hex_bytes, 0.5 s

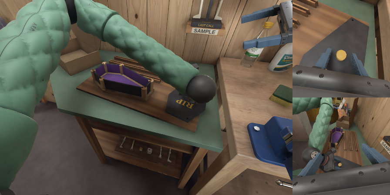R 291 138 422, -84 38 38, 28 -28 92, 110. L 199 419 468, 17 69 70, 97 0 -24, 54. Camera 399, 0 69 72, 100 0 0

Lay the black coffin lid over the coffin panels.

7FF7FF7FC7FF8008000007FE8038067FF800801FF5
